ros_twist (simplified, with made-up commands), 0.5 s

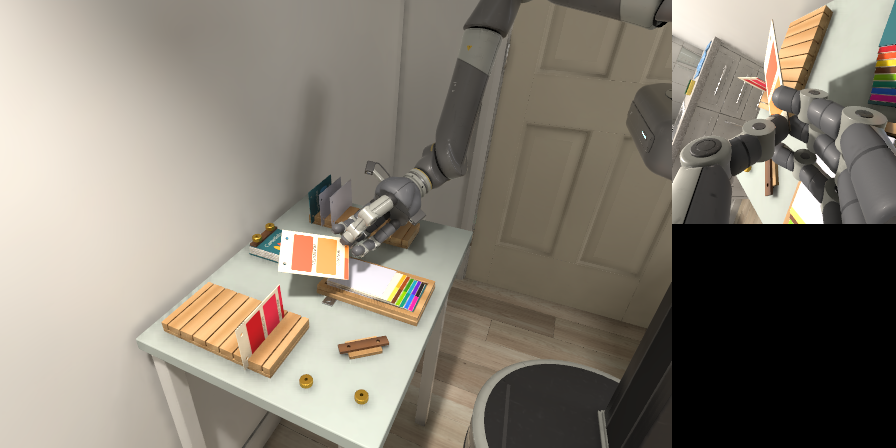R 615 195 117, 50 79 -36, 26 -53 -80, 0, tips 0 -7 174, 30 -1 173, 0 12 179, -30 -2 173. Base. Camera 369 869 599, 32 -79 -53, -93 -37 -1

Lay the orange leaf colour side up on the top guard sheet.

twist: {linear: {x: -0.144, y: -0.050, z: -0.026}, angular: {x: 0.50, y: 0.54, z: -0.58}}
gripper: {position: 0.000}
thumb: {thumb_x: 0.000, thumb_y: -0.001, thumb_z: 0.002}
index: {index_x: 0.000, index_y: 0.000, index_z: 0.000}
middle: {middle_x: 0.000, middle_y: -0.002, middle_z: -0.002}
ring: {ring_x: 0.000, ring_y: -0.002, ring_z: 0.000}
cmd_vel: {linear: {x: 0.000, y: 0.000}, angular: {z: 0.000}}
